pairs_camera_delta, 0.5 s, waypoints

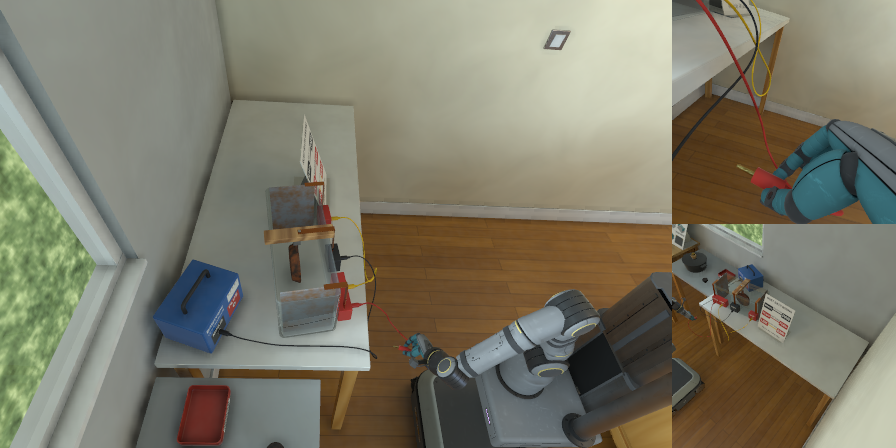R 214 382 1177, -51 47 72, 23 -73 64, 2, tips 13 30 104, 13 50 105, 5 38 52. Base. Camera 1906, 7 -65 -76

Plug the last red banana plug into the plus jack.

position x=+3 y=-32 z=-38 grip=-1 thumb thumb_x=+3 thumb_y=+20 thumb_z=-8 index index_x=+4 index_y=-20 index_z=-9 middle middle_x=+0 middle_y=+0 middle_z=+0
